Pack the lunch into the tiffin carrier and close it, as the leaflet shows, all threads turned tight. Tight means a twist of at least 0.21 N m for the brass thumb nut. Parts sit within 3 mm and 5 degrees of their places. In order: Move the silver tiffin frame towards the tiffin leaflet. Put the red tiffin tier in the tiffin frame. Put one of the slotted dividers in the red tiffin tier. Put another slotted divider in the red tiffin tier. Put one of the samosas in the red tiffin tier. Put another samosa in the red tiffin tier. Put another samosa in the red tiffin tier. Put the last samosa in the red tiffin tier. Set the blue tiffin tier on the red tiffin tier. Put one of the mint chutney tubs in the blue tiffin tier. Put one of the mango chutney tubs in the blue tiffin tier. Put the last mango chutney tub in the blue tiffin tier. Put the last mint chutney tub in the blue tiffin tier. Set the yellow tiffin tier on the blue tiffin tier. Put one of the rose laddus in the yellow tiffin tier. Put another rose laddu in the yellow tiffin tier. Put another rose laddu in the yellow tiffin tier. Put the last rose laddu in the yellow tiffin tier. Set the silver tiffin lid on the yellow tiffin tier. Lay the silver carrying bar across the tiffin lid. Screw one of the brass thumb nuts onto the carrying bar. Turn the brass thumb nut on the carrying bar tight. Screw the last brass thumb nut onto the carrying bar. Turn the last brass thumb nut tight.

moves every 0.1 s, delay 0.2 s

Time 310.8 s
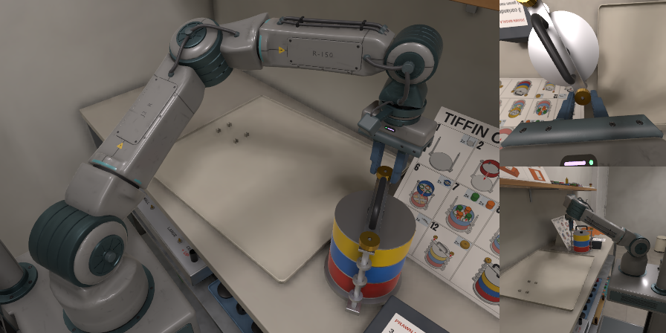C539 R557621384500600501431500573030e475572414

hold
hold
hold
R499500500500517500500
R499500500500533501500e504511504
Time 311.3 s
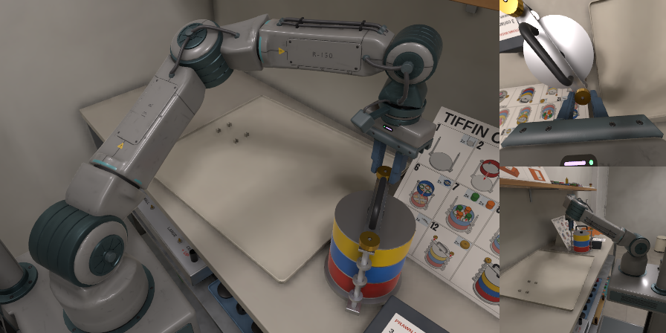C539 R557621384501600501437500578029e475572415

R500500501500539501500
R500500501501537500504
R500500500501523500500
R499500500500509500500
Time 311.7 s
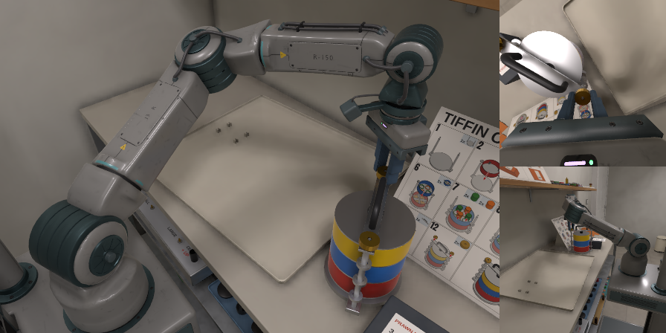C539 R557621384501600500478500597029e477576416

hold
hold
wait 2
R500500501500510501500e503505501
R500500501500517501500
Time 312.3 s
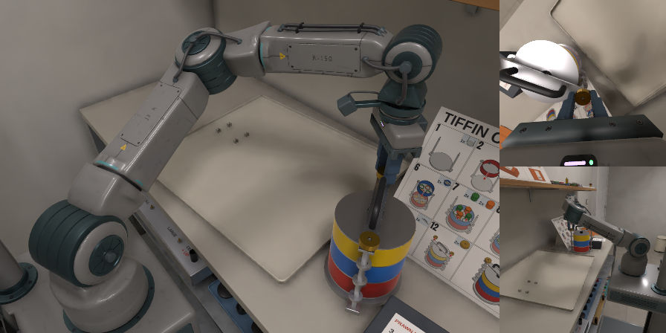C539 R557621384501600501491499600029e477577416

R500500501501513500500
R500500500501506499504
hold
hold
